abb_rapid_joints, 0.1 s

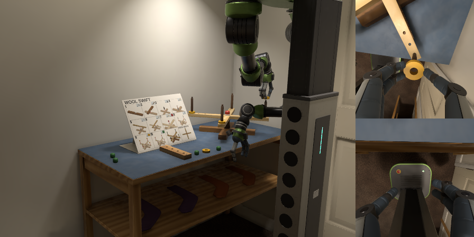R joints -45 -22 112 30 -69 124, 240 -2 792, -1 -7 -100, 10 -99 7, 69, tips 0 -44 146, 12 43 147, -12 43 146. L joints -62 49 59 16 -72 156, 385 -424 1051, 0 0 -100, 6 -100 0, 34, tips 0 26 145, 12 -26 147, -12 -26 147. Torso joints 677. Base. Camera -791 1313 1351, 74 -64 -21, -65 -76 0
T_ROB_R: MoveAbsJ [-44.7,-22.1,112.1,29.9,-68.8,123.8], vmax, fine, tool0;
T_ROB_R: g_MoveTo 69.1;
T_ROB_R: Set_thumb [0.0,-43.5,145.5];
T_ROB_R: Set_index [11.5,42.7,146.5];
T_ROB_R: Set_middle [-11.5,42.6,146.3];
T_ROB_L: MoveAbsJ [-62.3,49.5,58.7,16.4,-71.5,155.7], vmax, fine, tool0;
T_ROB_L: g_MoveTo 34.3;
T_ROB_L: Set_thumb [0.0,25.6,145.2];
T_ROB_L: Set_index [11.5,-26.2,146.6];
T_ROB_L: Set_middle [-11.5,-25.5,146.6];
Set_torso [677.4];
Set_base [0.0,0.0,0.0];

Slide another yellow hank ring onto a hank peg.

T_ROB_R: g_MoveTo 69.3;
T_ROB_R: Set_thumb [0.0,-43.8,145.5];
T_ROB_R: Set_index [11.5,43.0,146.5];
T_ROB_R: Set_middle [-11.5,42.9,146.4];
T_ROB_L: MoveAbsJ [-62.2,48.9,57.4,16.6,-69.7,155.0], vmax, fine, tool0;
T_ROB_L: g_MoveTo 19.4;
T_ROB_L: Set_thumb [0.0,17.4,143.2];
T_ROB_L: Set_index [11.5,-17.4,144.6];
T_ROB_L: Set_middle [-11.5,-18.1,145.0];
Set_base [0.0,-0.1,0.0];
